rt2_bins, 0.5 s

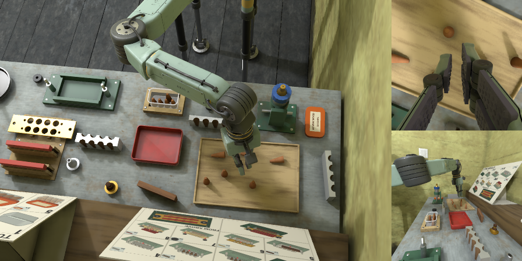R 789 236 98, 22 13 -97, 49 -87 0, 11. Camera 1135 264 1130, -37 -15 -92, -21 97 -8

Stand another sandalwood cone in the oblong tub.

0 141 146 129 128 128 126 231
